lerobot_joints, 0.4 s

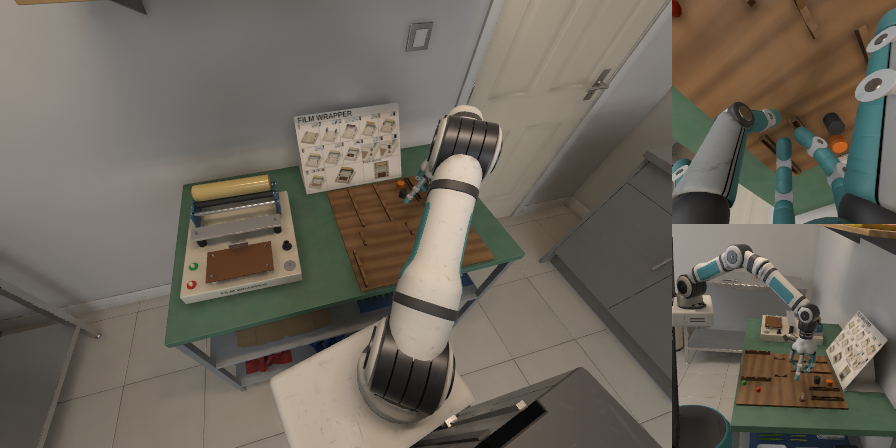R joints 47 52 69 0 59 -35, 519 -487 107, 0 0 -100, 98 -20 0, 23, tips 0 -19 146, 111 -36 131, 12 15 146, -11 16 146, -113 -37 129. Torso joints 697. Base. Camera 11 150 819, 57 -29 -77, -45 -89 0
{"j1.pos": 46.7, "j2.pos": 51.7, "j3.pos": 69.0, "j4.pos": 0.0, "j5.pos": 59.5, "j6.pos": -35.5, "grip.pos": 14, "thumb_x.pos": 0.0, "thumb_y.pos": -19.3, "thumb_z.pos": 146.4, "index_x.pos": 111.3, "index_y.pos": -36.1, "index_z.pos": 130.7, "middle_x.pos": 11.7, "middle_y.pos": 15.4, "middle_z.pos": 146.3, "ring_x.pos": -11.5, "ring_y.pos": 15.8, "ring_z.pos": 146.3, "little_x.pos": -113.0, "little_y.pos": -36.8, "little_z.pos": 129.0, "t1.pos": 697.2, "forward.pos": 0.0, "left.pos": 0.0, "turn_left.pos": 0.0}

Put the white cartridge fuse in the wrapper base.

{"j1.pos": 46.6, "j2.pos": 51.6, "j3.pos": 69.1, "j4.pos": 0.0, "j5.pos": 59.5, "j6.pos": -35.4, "grip.pos": 14, "thumb_x.pos": 0.0, "thumb_y.pos": -19.0, "thumb_z.pos": 146.7, "index_x.pos": 113.2, "index_y.pos": -36.7, "index_z.pos": 129.4, "middle_x.pos": 12.1, "middle_y.pos": 15.7, "middle_z.pos": 146.4, "ring_x.pos": -11.9, "ring_y.pos": 15.3, "ring_z.pos": 146.5, "little_x.pos": -112.4, "little_y.pos": -36.7, "little_z.pos": 129.4, "t1.pos": 697.2, "forward.pos": -16.7, "left.pos": -78.9, "turn_left.pos": -0.1}
